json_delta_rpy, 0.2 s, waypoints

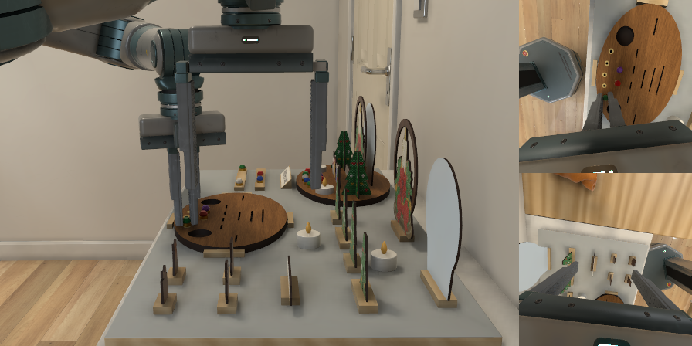R 496 -447 176, 0 0 -100, -91 42 1, 128. L 497 -162 44, 0 0 -100, 99 -17 0, 13. Camera 247 -1041 343, 39 89 -24, 92 -40 -2

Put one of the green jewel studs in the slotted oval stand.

{"right": {"position": {"x": 0.0, "y": 0.1, "z": 0.0}}, "left": {"position": {"x": 0.4, "y": 0.1, "z": -3.6}, "rotation": {"roll": 0.0, "pitch": 0.0, "yaw": 0.1}, "grip": 0.00}}
